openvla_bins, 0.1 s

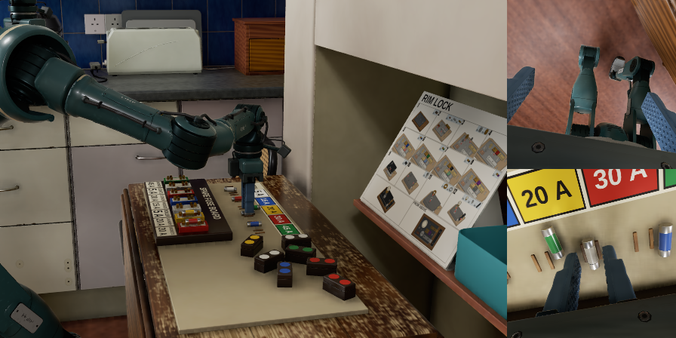R -13 85 1562, -1 96 28, 22 27 -94, 24. L -565 -254 1675, -1 96 27, 80 17 -57, 110. Base. Camera 1294, 1 -96 -27

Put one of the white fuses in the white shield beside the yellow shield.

128 130 128 128 128 128 56 128 128 128 128 128 128 255 128 128 128
